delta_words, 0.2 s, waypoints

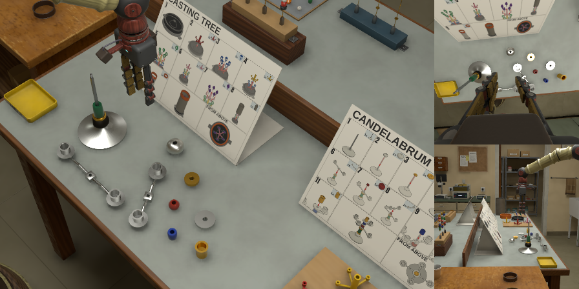R -167 1119 1047, 1 100 1, 66 0 -75, 44. Camera 1382, 1 78 62, 100 -1 0

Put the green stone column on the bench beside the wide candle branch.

R left 50 up 1 away 33 ccw 1 tipleft 1
